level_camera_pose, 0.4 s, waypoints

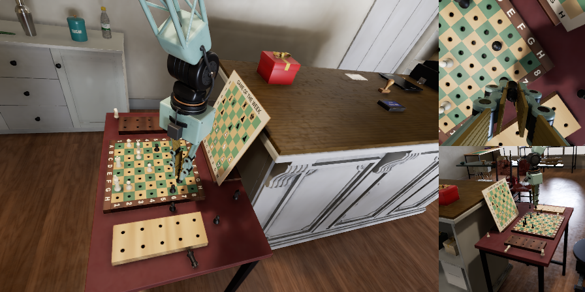R -23 530 468, -1 100 -1, 88 0 -47, 14. Base. Camera 662, 12 65 75, 98 -19 0
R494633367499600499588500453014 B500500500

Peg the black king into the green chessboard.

R504634380500600500588500453008
